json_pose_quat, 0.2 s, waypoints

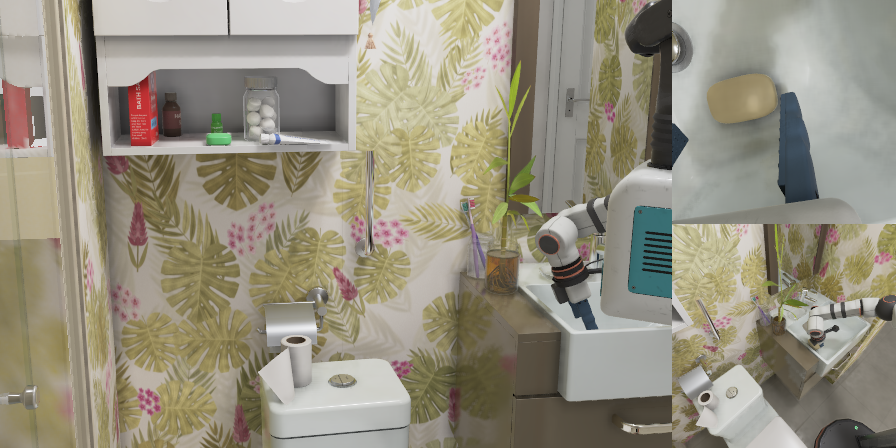R 233 -514 81, -36 -19 -91, -46 89 0, 96. Camera -78 1199 707, 45 -86 -24, -89 -46 0
{"arm": {"position": [0.233, -0.514, 0.081], "rotation": [0.201, 0.233, -0.950, 0.049], "gripper": 0.096}}

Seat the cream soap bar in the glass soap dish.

{"arm": {"position": [0.233, -0.526, 0.070], "rotation": [0.183, 0.212, -0.960, 0.028]}}
